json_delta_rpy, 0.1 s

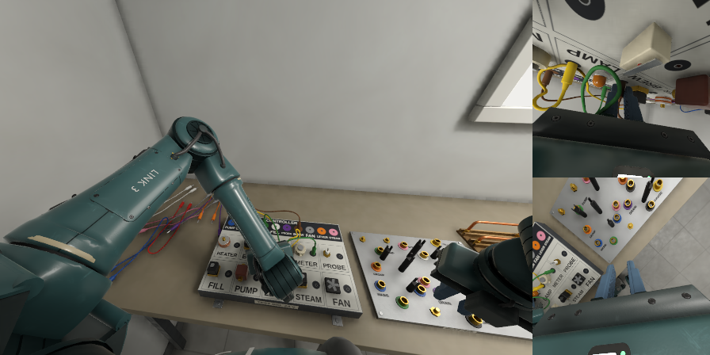R 349 -229 187, 24 -10 -97, -40 -92 -1, 22. L 416 154 59, 63 45 -64, -59 81 -1, 11. Base. Head 20 34. Camera 112 30 536, 78 28 -56, 34 -94 0

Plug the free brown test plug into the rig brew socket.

{"left": {"grip": 0.23}}
